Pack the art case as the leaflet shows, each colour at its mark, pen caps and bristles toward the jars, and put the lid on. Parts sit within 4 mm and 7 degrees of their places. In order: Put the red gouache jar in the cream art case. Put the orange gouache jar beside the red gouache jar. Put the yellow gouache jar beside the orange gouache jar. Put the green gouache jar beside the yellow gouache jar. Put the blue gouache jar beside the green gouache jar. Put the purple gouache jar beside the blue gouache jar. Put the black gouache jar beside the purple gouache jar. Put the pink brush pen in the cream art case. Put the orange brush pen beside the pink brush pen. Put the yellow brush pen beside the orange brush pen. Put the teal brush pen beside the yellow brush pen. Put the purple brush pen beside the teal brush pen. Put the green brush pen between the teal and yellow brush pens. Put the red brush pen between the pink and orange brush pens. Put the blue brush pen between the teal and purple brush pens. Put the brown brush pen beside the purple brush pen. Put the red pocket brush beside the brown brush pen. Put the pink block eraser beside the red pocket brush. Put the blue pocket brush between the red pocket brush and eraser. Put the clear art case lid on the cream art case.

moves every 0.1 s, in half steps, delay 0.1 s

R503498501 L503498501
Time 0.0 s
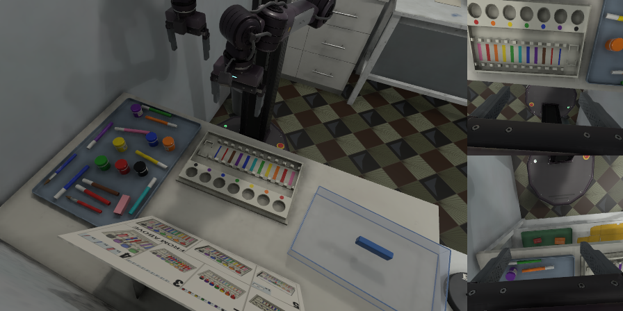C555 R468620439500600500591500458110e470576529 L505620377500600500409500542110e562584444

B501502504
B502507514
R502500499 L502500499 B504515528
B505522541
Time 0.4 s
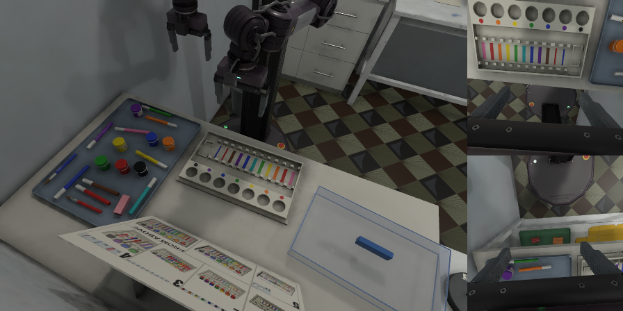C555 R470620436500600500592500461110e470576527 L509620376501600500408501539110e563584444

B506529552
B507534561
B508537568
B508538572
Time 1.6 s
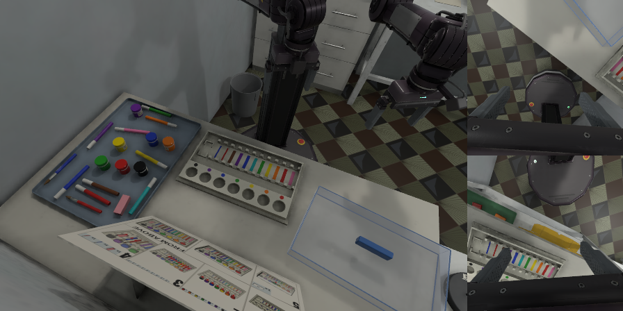C555 R543620396499600500599501513110e495576474 L608620364500600500401500487110e618584450

hold
hold
hold
hold
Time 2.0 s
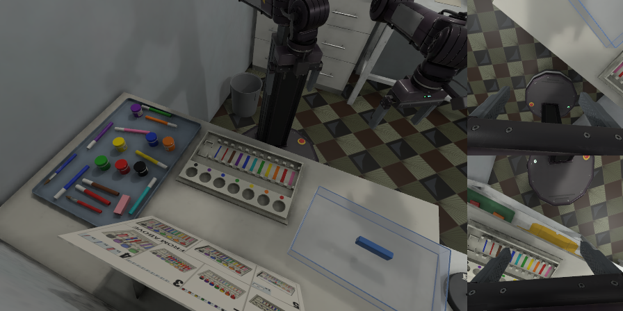C555 R543620395500600500599500514110e497576472 L608620364500600500401500486110e619584450

hold
R503498503
hold
hold
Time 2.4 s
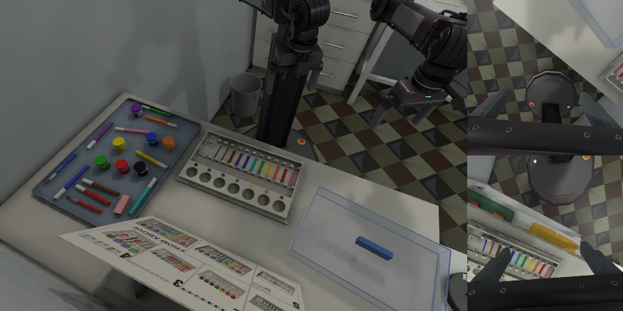C555 R544620395500600500599500514110e497576472 L609620364500600500401500486110e619584450

hold
R499506502e502508499 L499506502e501506498
R501518502e502520499 L501518502e501520498
R501532502e502534499 L501532502e501534498
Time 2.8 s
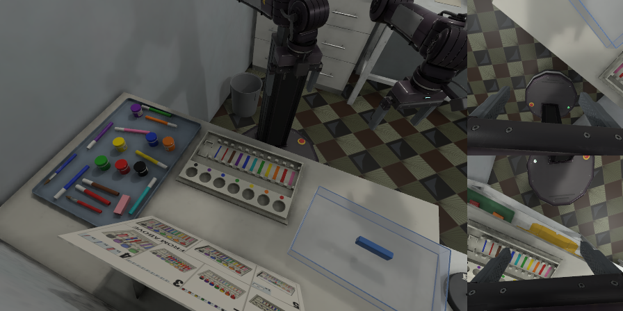C555 R544621395500600500599500514110e497576472 L608622364500600500401500486110e620584450

R501544502e502542499 L501544502e501540498
R499550502e502542501 L499550502e502542499
R499548502e502542501 L499548502e502540499
R501540502e501542498 L501540502e501540498
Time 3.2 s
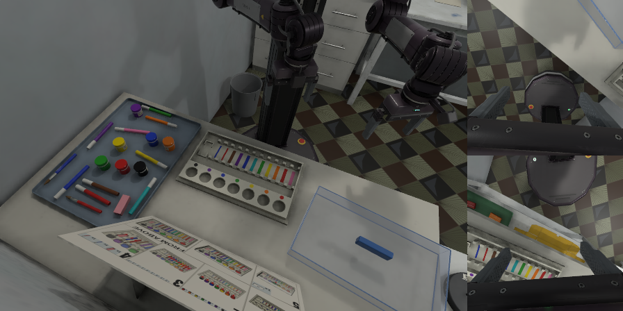C555 R544632395500600500599500514110e497584472 L609632364500600500401500486110e620593451

R501536502e501542498 L501536502e501540498
R499538502e502542499 L501538502e501540498
R500538500e502542499 L501538502e499540498
R501536502e502542499 L499536502e499540498
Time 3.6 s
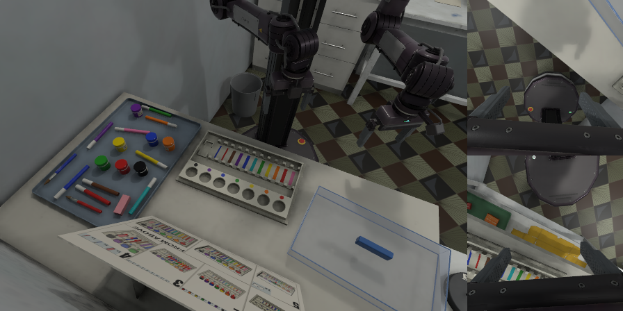C555 R544641395500600500599500514110e497593472 L609641364500600500401500486110e620602451

R501526502e501542496 L499526502e497540497
R499514502e501526496 L501512502e497524497
hold
hold
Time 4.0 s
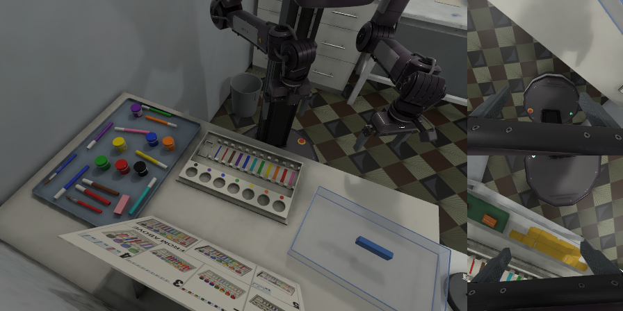C555 R544645395500600500599500514110e497601472 L609645364500600500401500486110e619609450

R501500502
hold
hold
E487499
E462496
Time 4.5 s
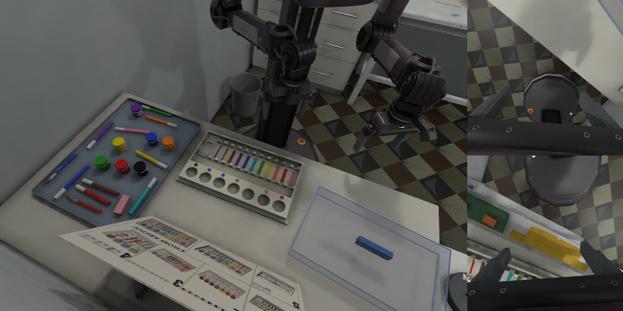C555 R544645395500600500599500514110e497601472 L609645364500600500401500486110e619609450

L499500502 E428492
E397488
E374485
E364484
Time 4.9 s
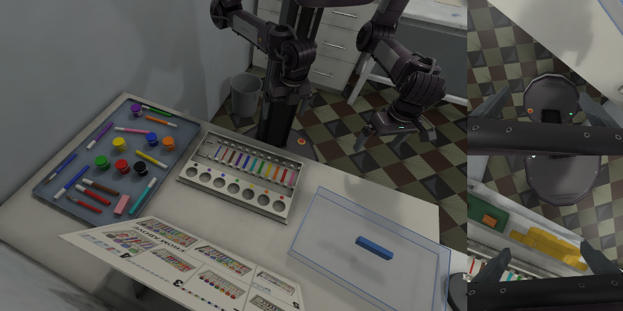C555 R544645395500600500599500514110e497601472 L609646364500600500401500486110e620609450

E367485
E385487
E414490
E450494
